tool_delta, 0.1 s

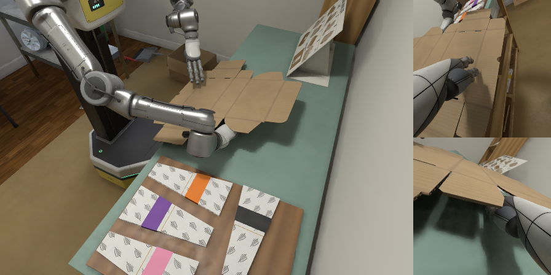R 83 752 609, 21 95 23, 65 -31 70, 39, tips 30 105 101, 29 155 105, 5 165 110, -19 157 105. L -72 713 1024, -1 100 5, -19 -5 98, 39, tips 30 -105 101, 29 -155 104, 4 -165 112, -19 -156 106. Base. Camera 1525, 0 76 65, 100 0 0

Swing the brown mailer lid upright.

R500500500i500500500r500499501 L504480484499501484501t500500500m501499498r501500500 B500500500
